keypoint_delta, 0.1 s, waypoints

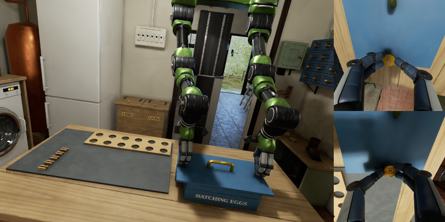R 108 397 626, 1 99 -15, 11 -15 -98, 21, tips 0 -19 144, 12 18 146, -12 19 146. L 402 398 597, -2 99 -15, 13 15 98, 21, tips 0 19 145, 12 -18 146, -12 -19 146. Base. Camera 501, 4 32 95, 99 -12 0

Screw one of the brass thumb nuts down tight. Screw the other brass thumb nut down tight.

R514500494496498490450503533t500509497i500491497m500490497 L515499489494498492460503546t500489496i500507498m500507498 B500501500
